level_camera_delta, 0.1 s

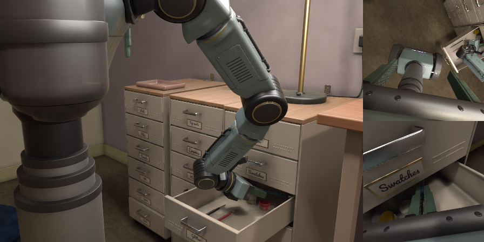R 242 471 948, 85 44 29, 33 -1 -95, 5. L -202 41 898, 0 100 0, 100 0 -7, 110. Camera 530, 0 25 97, 100 1 0

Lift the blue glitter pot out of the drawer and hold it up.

R506494491501490497495
